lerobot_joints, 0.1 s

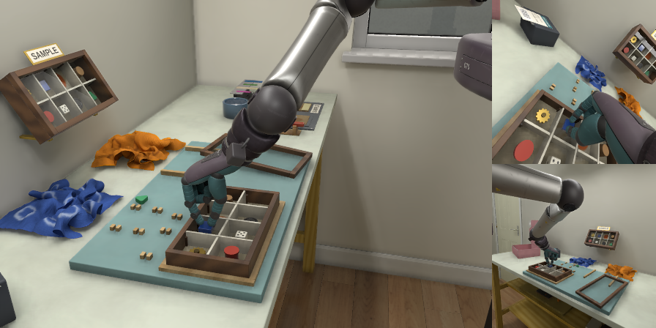R joints 54 98 61 99 34 -60 -84, 575 -78 885, 0 0 -100, 91 -42 0, 0, tips 15 36 125, 16 57 126, 7 44 65, -10 42 58, -22 41 52. Torso joints 882. Base. Camera 603 631 1309, -13 -90 -41, -99 14 -1
{"j1.pos": 54.5, "j2.pos": 97.7, "j3.pos": 61.1, "j4.pos": 99.0, "j5.pos": 34.0, "j6.pos": -59.6, "j7.pos": -84.3, "grip.pos": 0, "thumb_x.pos": 15.0, "thumb_y.pos": 36.1, "thumb_z.pos": 124.6, "index_x.pos": 15.8, "index_y.pos": 57.5, "index_z.pos": 125.7, "middle_x.pos": 6.5, "middle_y.pos": 44.2, "middle_z.pos": 64.6, "ring_x.pos": -10.5, "ring_y.pos": 41.8, "ring_z.pos": 57.5, "little_x.pos": -21.8, "little_y.pos": 40.9, "little_z.pos": 52.1, "t1.pos": 881.7, "forward.pos": 0.0, "left.pos": 0.0, "turn_left.pos": 0.0}

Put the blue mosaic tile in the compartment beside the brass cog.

{"j1.pos": 54.3, "j2.pos": 99.3, "j3.pos": 60.3, "j4.pos": 97.7, "j5.pos": 32.6, "j6.pos": -58.8, "j7.pos": -84.1, "grip.pos": 0, "thumb_x.pos": 15.5, "thumb_y.pos": 43.9, "thumb_z.pos": 122.1, "index_x.pos": 16.8, "index_y.pos": 49.9, "index_z.pos": 123.1, "middle_x.pos": 6.4, "middle_y.pos": 44.0, "middle_z.pos": 65.1, "ring_x.pos": -10.2, "ring_y.pos": 41.7, "ring_z.pos": 57.6, "little_x.pos": -21.4, "little_y.pos": 40.9, "little_z.pos": 52.0, "t1.pos": 882.0, "forward.pos": 0.0, "left.pos": 0.1, "turn_left.pos": 0.0}
